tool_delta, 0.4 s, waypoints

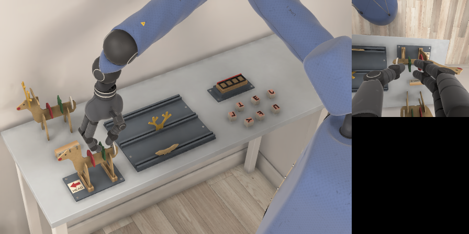R -150 1265 1170, -8 99 -7, -85 -10 -51, 20, tips 0 -25 179, 15 18 178, -15 17 178. Camera 1416, 4 70 71, 100 -5 0

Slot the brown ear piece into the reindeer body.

R504465472501502473501t500503498i500503500m500504500
